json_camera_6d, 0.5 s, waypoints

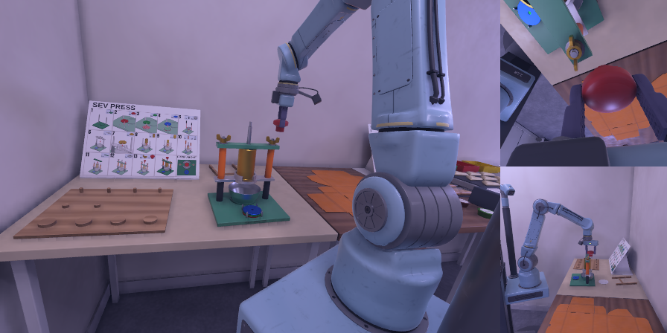R 101 -137 726, -11 95 30, -1 -30 95, 48. Base. Camera 351, 10 -95 -30
{"arm": {"position": [0.101, -0.137, 0.726], "rotation": [-0.994, -0.103, -0.043, -0.010, -0.304, 0.952], "gripper": 0.048}, "base": [0.000, 0.000, 0.000]}

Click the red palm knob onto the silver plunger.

{"arm": {"position": [0.012, -0.174, 0.674], "rotation": [-0.993, -0.084, -0.080, -0.051, -0.304, 0.951], "gripper": 0.038}, "base": [0.000, 0.000, 0.000]}
